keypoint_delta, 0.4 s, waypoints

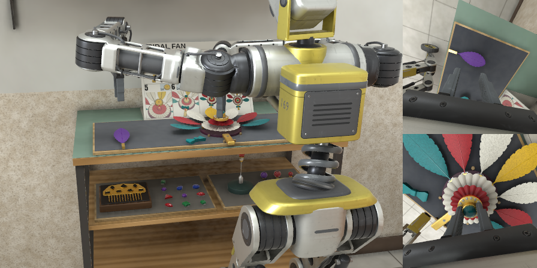R 71 485 1579, 0 100 0, 26 0 97, 27. L -251 398 1469, 0 100 1, -32 -1 95, 40. Base. Camera 561, 0 34 94, 100 -1 0

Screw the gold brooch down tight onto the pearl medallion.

R500499500476500529523500470 L500500499500500500499500500 B500500500
